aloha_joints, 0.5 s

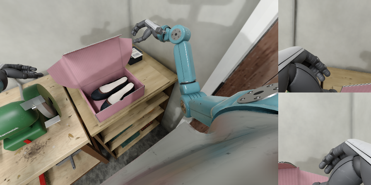R joints 28 22 20 104 49 -63 22, 582 -347 307, 56 60 -57, 83 -39 41, 30, tips 15 24 125, 21 69 125, 4 70 125. L joints 50 28 -36 100 32 -62 85, 614 101 274, 31 -72 -62, -92 -40 0, 30, tips 15 -25 124, 21 -69 126, 4 -69 125. Torso joints 412. Base. Head -34 52. Camera 99 -42 582, 51 -35 -78, -56 -83 0
[0.869, 0.482, -0.635, 1.749, 0.557, -1.089, 1.485, 0.31, 0.015, -0.025, 0.124, 0.021, -0.069, 0.126, 0.004, -0.069, 0.125, 0.484, 0.383, 0.343, 1.820, 0.864, -1.106, 0.383, 0.32, 0.015, 0.024, 0.125, 0.021, 0.069, 0.125, 0.004, 0.070, 0.125, 0.412, 0.000, 0.000, 0.000, -0.599, 0.902]

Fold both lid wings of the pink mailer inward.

[0.841, 0.391, -0.679, 1.716, 0.441, -1.071, 1.528, 0.31, 0.015, -0.024, 0.125, 0.021, -0.070, 0.126, 0.004, -0.069, 0.125, 0.850, 0.487, 0.194, 1.151, 0.999, -1.296, 0.305, 0.31, 0.015, 0.024, 0.125, 0.021, 0.070, 0.125, 0.004, 0.070, 0.125, 0.412, 0.000, 0.000, 0.000, -0.599, 0.902]
